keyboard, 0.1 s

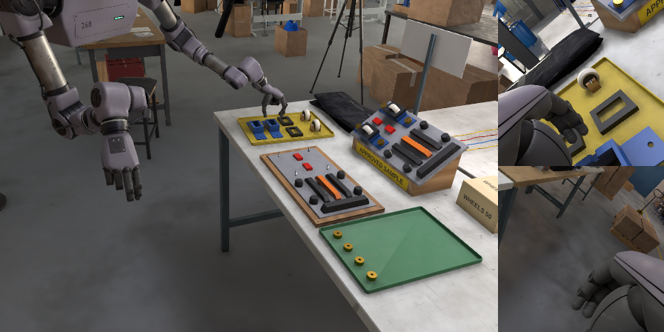R -264 559 831, 0 100 0, 36 0 -93, 29, tips 15 25 124, 22 69 125, 5 69 125, -11 40 66, -27 38 60. L 116 696 1625, 0 100 0, -96 0 -26, 52, tips 15 -14 124, 24 -81 126, 5 -81 125, -11 -41 66, -27 -38 60. Base. Camera 773, 1 50 86, 100 -2 0

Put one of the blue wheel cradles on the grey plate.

L> f5
